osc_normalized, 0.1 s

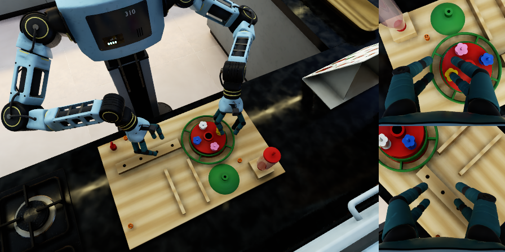R 456 -48 94, 33 34 -88, 72 -69 0, 50, tips 19 -33 131, 19 33 131, -19 33 131, -19 -33 131. L 514 229 92, 48 -22 -85, -41 -91 1, 32, tips 19 24 131, 19 -24 131, -19 -24 131, -19 25 131. Base. Camera 805 -77 880, -41 20 -89, 42 91 1

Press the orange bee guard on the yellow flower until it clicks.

[-0.001, -0.003, 0.000, 0.000, 0.000, 0.000, 0.10, 0.000, 0.000, 0.000, 0.000, 0.000, 0.000, 0.000, 0.000, 0.000, 0.000, 0.000, 0.000, -0.002, 0.000, -0.011, 0.000, 0.000, 0.000, 0.43, 0.000, 0.000, 0.000, 0.000, 0.000, 0.000, 0.000, 0.000, 0.000, 0.000, 0.000, 0.000, 0.000, 0.000, 0.000]
